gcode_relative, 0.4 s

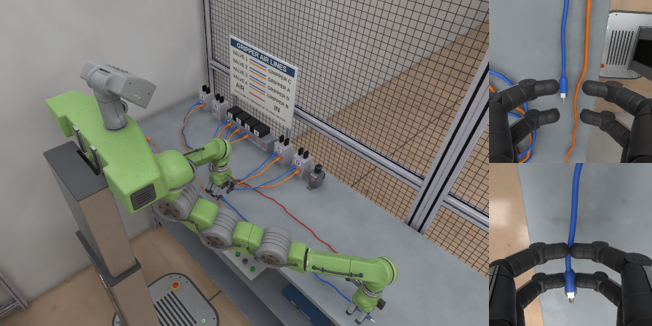R 405 -713 42, 0 1 -100, 100 3 0, 0, tips 19 -8 130, 18 7 129, -18 10 128, -18 -12 129. L 384 -14 57, 0 0 -100, -100 -3 0, 22, tips 18 19 131, 18 -19 131, -18 -19 131, -18 19 131. Base. Camera -249 -870 1217, 49 55 -68, 75 -66 1

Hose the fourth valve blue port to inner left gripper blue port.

T1 G91 G1 X0.3 Y0.0 Z0.0
M100 (base) 1.4 -6.6 0.0
